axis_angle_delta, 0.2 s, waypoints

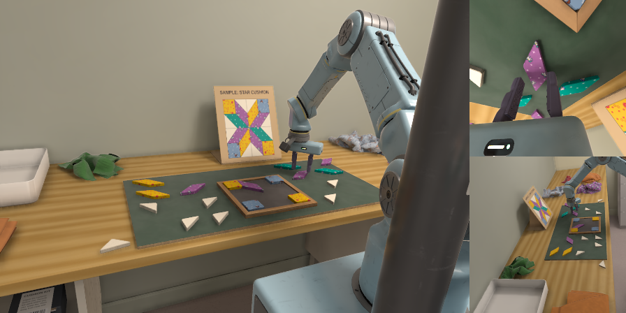R 633 -161 42, 0 0 -100, 73 68 0, 38. Base. Camera -214 424 405, 87 -37 -32, -38 -92 4

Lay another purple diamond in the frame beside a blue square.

position: 0.0 0.0 -0.4
base: 0.0 0.0 0.0
